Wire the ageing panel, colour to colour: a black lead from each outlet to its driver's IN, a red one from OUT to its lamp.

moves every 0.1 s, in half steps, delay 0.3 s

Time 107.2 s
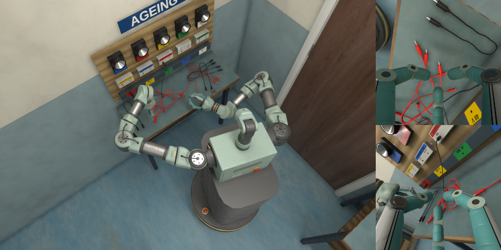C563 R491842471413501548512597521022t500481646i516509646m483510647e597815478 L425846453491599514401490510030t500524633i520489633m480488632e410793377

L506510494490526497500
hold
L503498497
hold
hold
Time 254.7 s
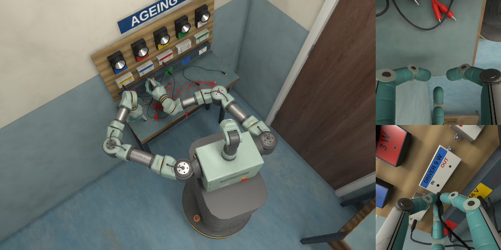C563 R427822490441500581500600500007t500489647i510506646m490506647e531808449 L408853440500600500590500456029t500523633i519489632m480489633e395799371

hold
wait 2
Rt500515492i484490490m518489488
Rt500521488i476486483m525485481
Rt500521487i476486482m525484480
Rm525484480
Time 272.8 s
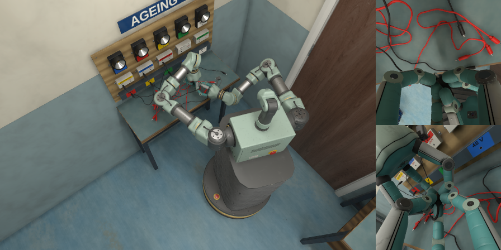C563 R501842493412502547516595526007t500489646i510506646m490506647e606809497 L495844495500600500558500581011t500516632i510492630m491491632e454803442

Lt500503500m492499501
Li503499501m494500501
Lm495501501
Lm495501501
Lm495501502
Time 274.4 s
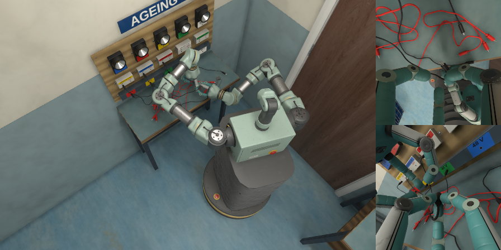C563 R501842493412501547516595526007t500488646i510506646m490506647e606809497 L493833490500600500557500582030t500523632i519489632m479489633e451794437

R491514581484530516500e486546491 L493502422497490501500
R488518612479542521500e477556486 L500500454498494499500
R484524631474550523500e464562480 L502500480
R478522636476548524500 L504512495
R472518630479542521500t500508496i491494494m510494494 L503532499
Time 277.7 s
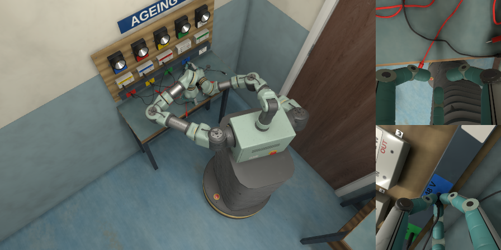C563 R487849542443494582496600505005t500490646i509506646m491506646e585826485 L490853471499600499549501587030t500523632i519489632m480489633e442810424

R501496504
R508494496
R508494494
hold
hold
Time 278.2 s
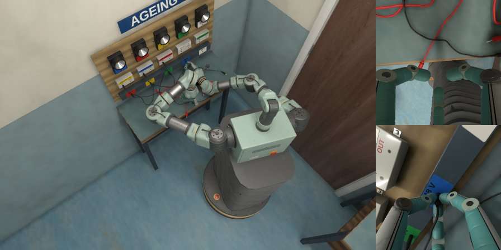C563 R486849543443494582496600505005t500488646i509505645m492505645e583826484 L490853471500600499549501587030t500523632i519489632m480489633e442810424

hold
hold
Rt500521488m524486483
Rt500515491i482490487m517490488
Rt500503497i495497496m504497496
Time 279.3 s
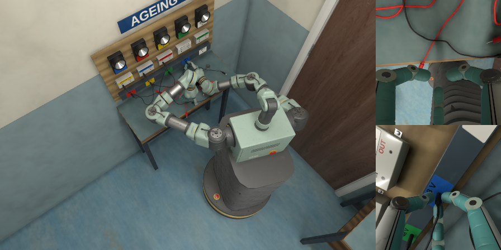C563 R486849543443494582497600505018t500482646i515509646m486509646e585826485 L490853471500600499549501587030t500523632i519489632m480489633e442810424

R507498492e496496501
R512496483t500499500i501501500m499501500
R525496468
R538496451
R559496433
R579490422503496499500 L504498499
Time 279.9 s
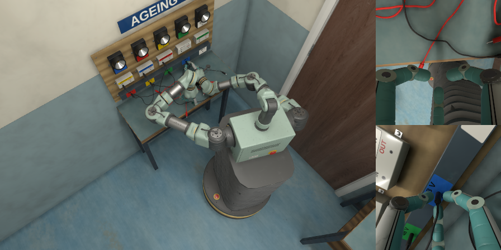C563 R487849541443494582497600505020t500482647i516509647m484509646e586825486 L490853471500600499549501587030t500523632i519489632m480489633e442810424

R600482422504492495500e600502536 L511500506
R618476430507486490500e622486540 L523502514
R637468444509480486500e642460542 L544508528
R650464455511476485500e658436539 L564514543
R658456464512474483500 L585520558
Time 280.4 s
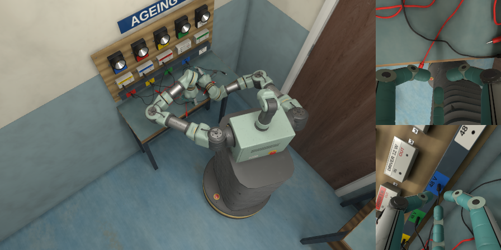C563 R502848527441495580498600506022t500481647i517510647m484510647e605827493 L490853472500600499549501587030t500523632i519489632m480489633e443810425

R658456466512472481500 L598524569
R646460468512474483500 L605528573
R627464471509476484500 L606528575
R595474477506482487500e607434481 L600526569
R566480485505488491500e571448482 L588522561e578502566
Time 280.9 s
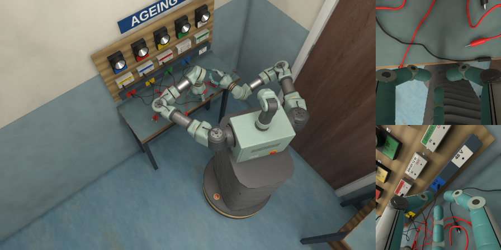C563 R533840518427497568509599514022t500481647i517510647m484510647e640811498 L505857483500600499549501587030t500523632i519489632m480489633e455814442

R535490490 L564516543e562502549
L543510530
R501496496
L509500505
hold
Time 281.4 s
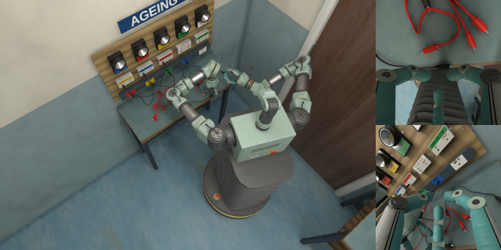C563 R550836514420500560514597519022t500481647i517510647m484510647e655802495 L524863497499600499549502587030t500523632i519489632m480489633e470815456

hold
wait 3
L497498497
R498498499
L497498497
hold
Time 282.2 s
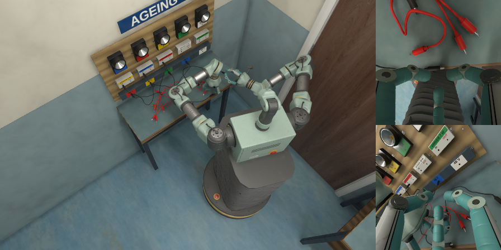C563 R550836514420500560515597519022t500481647i517510647m484510647e655802495 L526863498499600499549501587030t500523632i519489632m480489633e472816456

hold
hold
L499506497502496501500
L499518496502492501500
L497534495503486499500
L498546493501484498500
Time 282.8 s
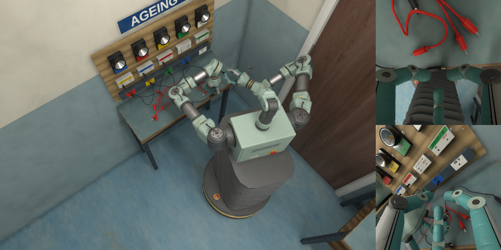C563 R550836514420500560515597519022t500481647i517510647m484510647e655802495 L526864498499600499548501587030t500523632i519489632m480489633e471816456

L497548495
L499542496500494500500
L499530497
L501520498t500496500i497502500m504502500
L501510498t500495500i496503500m505502500
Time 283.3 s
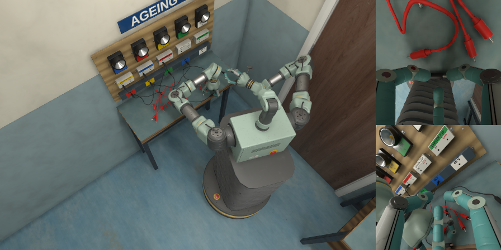C563 R549836514420500560515597519022t500481647i517510647m484510647e655802495 L525873497500600500541500591030t500523632i519489632m480489633e471823454

L501506498m505502500
Lt500496500i496503500m505502499e501494503
L499502497t500497500i496502500m505503499
Lt500497500i496502500m504503500
Lt500496500i500499500m499500500
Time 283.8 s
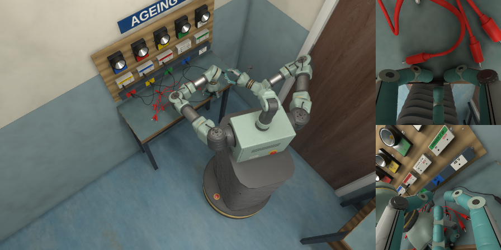C563 R550836514420500560515597519022t500481647i517510647m484510647e655802495 L525876497500600500541500591019t500518632i515491632m485491633e471825454

Lt500496500i501499500m499499500
Lt500500499i498501499m503501499
Lt500499498i494503497m507504497
Lt500498497i492505495m509505495
Lt500497498i493503496
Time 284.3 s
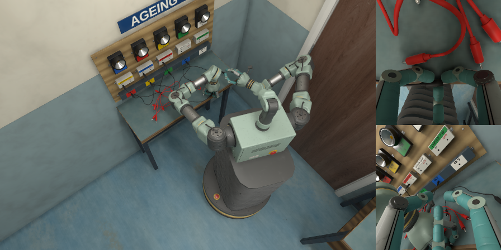C563 R550836514420500560515597519022t500481647i517510647m484510647e655802495 L525876497500600500540500591015t500514632i514492632m486492632e471824454

L501498498t500497498
L501490498i495500498
L501480498500498500500
L498462499500492500500
L496444499500480500500
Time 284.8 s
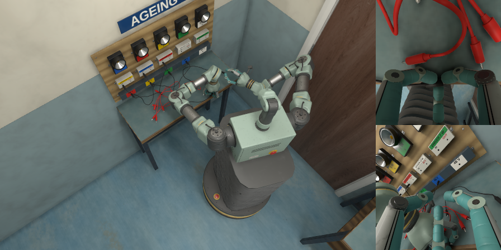C563 R550836514420500560515597519022t500481647i517510647m484510647e655802495 L525876497500600500540500591011t500514631i511495631m487493632e471824454

L491430501502458501500i495499498m508505495
L488422505502436501500
L483418507500412500500e496456505
L481418509500396500500e496450505
L478420510501386498500e493446502
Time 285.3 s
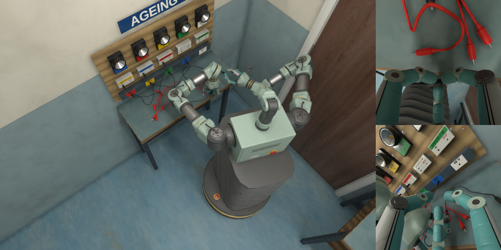C563 R550836514420500560515597519022t500481647i517510647m484510647e655802495 L524865498500600500521500598011t500514631i511495631m487493632e470817455

L476422511500384500500e492442500
L476424511500382500500e497448501
R497496495500498500500 L473428512500382500500
R488496492500494500500 L465436516500382500500
R473498485500490500500 L458450520500384500500
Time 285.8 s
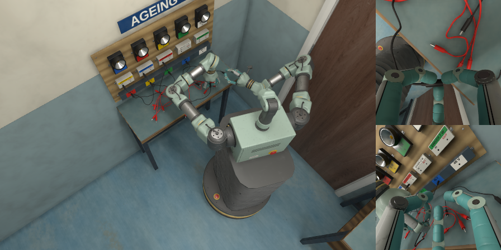C563 R550836514420500560515597519022t500481647i517510647m484510647e655802495 L519849500500600500443500582011t500514631i511495631m487493632e468806455

R445498474500480500500 L450464524500392500500e490460491
R420496462502470501500 L450476524500406500500e487456488
R402496452502462501500 L459484518500428500500t500498499i495498498m508505494e490466491
R402498452500460500500 L471490512500450500500e495488494
R420496460500468500500 L486492506502474501500
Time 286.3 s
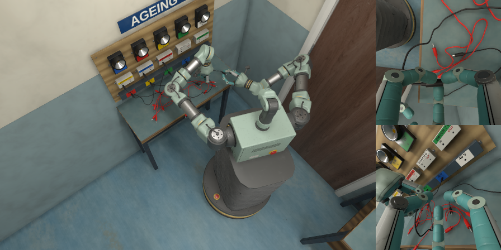C563 R544836511416500554513597520022t500481647i517510647m484510647e653801496 L512839505500600500402500521011t500514631i511495631m487493632e467801454

R446496472500476500500
R472498483 L501496498
L503498497500500500500
L503498497
hold
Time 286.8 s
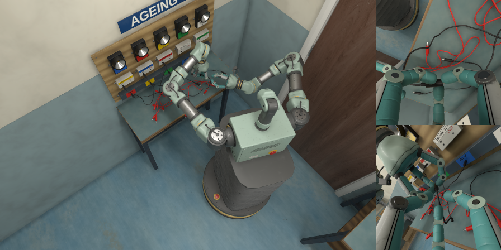C563 R526836503405500532507597523022t500481647i517510647m484510647e639799499 L507837507500600500400500492011t500514631i511495631m487493632e466796453

hold
hold
hold
R503496499
L503496497i495498499m508506494
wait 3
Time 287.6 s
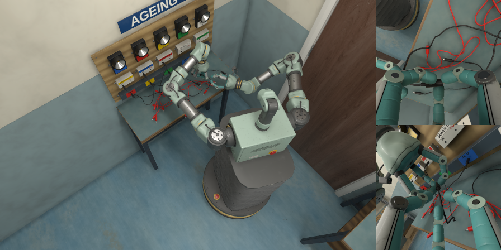C563 R525836502405500532507597523022t500481647i517510647m484510647e639799499 L507838507500600500400500492011t500514631i511495631m487493632e466796453

L501498498 B500500499
B503501489
B508502471
B513504453
B515504444
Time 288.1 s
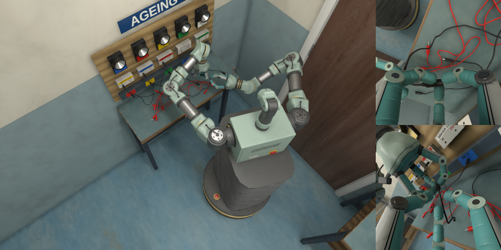C563 R526836502405500532507597523022t500481647i517510647m484510647e639799499 L507837507500600500400500492011t500514631i510494631m487494632e466796453

B515504446
B512503458
B507502478
hold
hold
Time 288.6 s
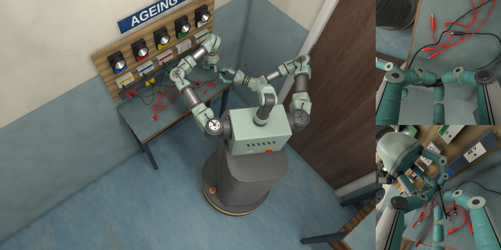C563 R542836516412500547511597521022t500481647i517510647m484510647e652799494 L525838523500600500400500508011t500514631i510494631m486494632e474797474

hold
hold
hold
hold
hold
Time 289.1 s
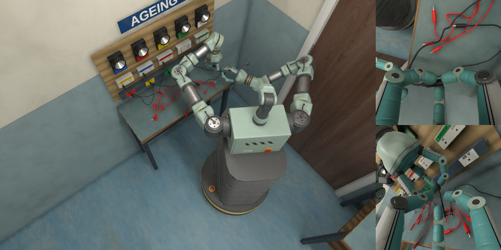C563 R545836517413500549511597521022t500481647i517510647m484510647e655799492 L527837524500600500401500511011t500514631i510494631m487494632e477796479

hold
R487496500491498489500
R475496507481496479500
R462496513481496479500
R457496518 L499496497
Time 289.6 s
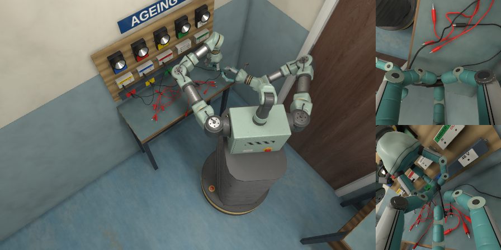C563 R545836517413500549511597521022t500481647i517510647m484510647e655799492 L527838525500600500401500511011t500514631i510494631m487494632e477796479

R458498520495500494500
R462494522t500505500i496498500m503497500 Lt500498500i496498499m509505493
R471492518t500506500i496497500m504497500
R479492514t500506500i495497500m504497500
R487494507t500506500i495497500m505497500
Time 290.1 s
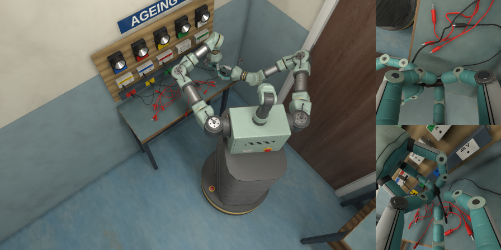C563 R536836521412514546521597512021t500482647i516510647m484510647e646790494 L527837525500600500401500511011t500514631i511494631m487494632e477796479

Rt500501500i495497500m505497500
Ri499499500m505497500
Rt500499499m506496499
Ri500500499m507496499
Rt500503499i496498498m504498498
